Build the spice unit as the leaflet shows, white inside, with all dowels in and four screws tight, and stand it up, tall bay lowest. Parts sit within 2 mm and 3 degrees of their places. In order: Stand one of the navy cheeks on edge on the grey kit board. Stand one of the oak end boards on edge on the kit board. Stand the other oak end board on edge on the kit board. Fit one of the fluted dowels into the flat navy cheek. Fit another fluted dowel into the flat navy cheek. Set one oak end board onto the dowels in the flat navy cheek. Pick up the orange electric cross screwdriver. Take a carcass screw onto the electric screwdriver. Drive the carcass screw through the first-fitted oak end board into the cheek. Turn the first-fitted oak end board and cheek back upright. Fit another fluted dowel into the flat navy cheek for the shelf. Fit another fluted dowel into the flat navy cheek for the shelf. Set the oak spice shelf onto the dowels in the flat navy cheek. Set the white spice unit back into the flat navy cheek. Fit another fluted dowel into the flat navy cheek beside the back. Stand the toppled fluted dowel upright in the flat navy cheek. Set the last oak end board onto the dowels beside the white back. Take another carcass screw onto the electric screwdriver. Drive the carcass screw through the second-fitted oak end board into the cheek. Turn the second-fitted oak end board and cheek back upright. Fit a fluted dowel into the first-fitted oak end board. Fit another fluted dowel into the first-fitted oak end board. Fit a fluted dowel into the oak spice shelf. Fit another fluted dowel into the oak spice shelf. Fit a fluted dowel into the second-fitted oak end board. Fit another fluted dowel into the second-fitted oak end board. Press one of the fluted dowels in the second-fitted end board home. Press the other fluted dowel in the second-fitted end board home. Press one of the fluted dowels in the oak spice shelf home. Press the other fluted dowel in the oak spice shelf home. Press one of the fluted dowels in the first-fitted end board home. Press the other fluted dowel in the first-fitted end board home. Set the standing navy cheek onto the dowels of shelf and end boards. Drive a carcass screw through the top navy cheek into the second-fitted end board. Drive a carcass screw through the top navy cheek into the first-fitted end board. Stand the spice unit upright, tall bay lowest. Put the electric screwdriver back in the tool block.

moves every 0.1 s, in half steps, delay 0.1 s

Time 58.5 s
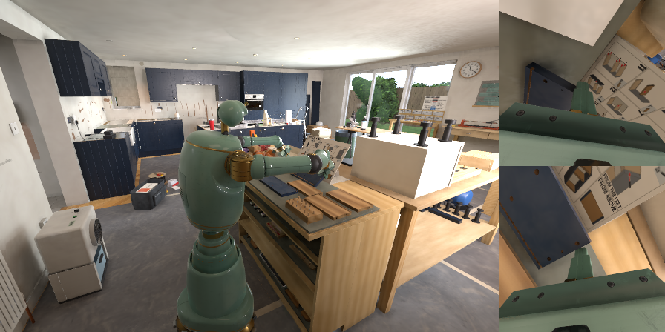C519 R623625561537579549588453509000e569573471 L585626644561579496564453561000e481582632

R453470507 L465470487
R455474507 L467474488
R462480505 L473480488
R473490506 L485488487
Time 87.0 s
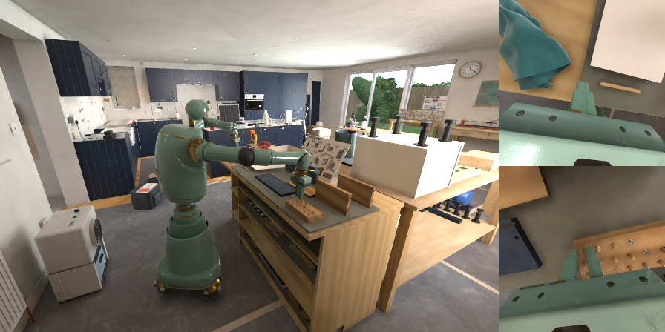C519 R566632501499600500541501409019e498567483 L479614680524597509541498409000e403553711

R498508500
R498504500500500500481
hold
hold
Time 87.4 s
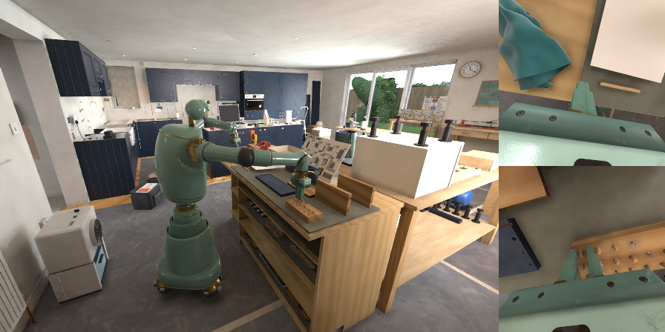C519 R567633501500600501541501409019e497568483 L479614680524597509541498409000e403553711

hold
hold
hold
hold
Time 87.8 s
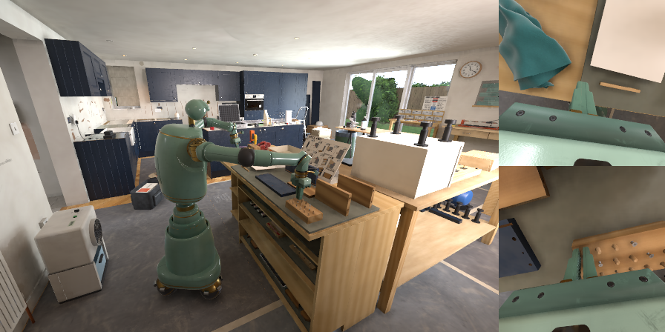C519 R567633501500600501541501409006e497568483 L479614680524597509541498409000e403553711

R500494500
R498484500
R496468506
R493452518
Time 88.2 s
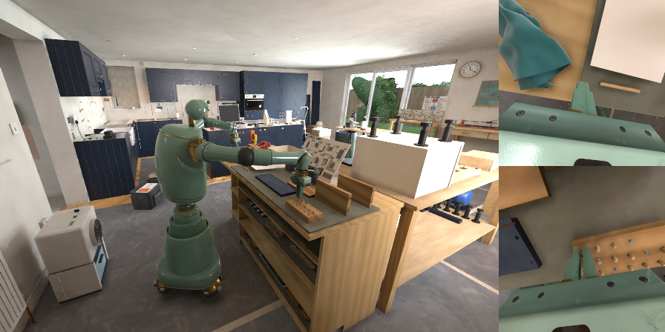C519 R566630501500600501541501409006e497567483 L479614680524597509541498409000e403553711

R485446541
R475446568
R467456594
R462466612e510470523
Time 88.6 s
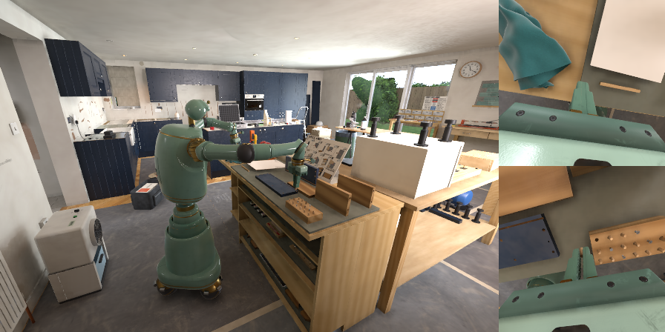C519 R563618512500600501541500409006e497563482 L479614680524597509541498409000e403553711

R460480617e514470531
R457492623
R459500621
R459504621500500500500
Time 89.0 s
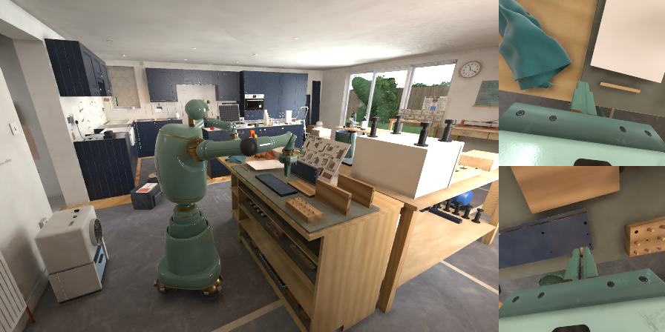C519 R554614538500600500541500409006e500557489 L479614680524597509541498409000e403553711

R457504623
R457502623
R457502621
R459506619
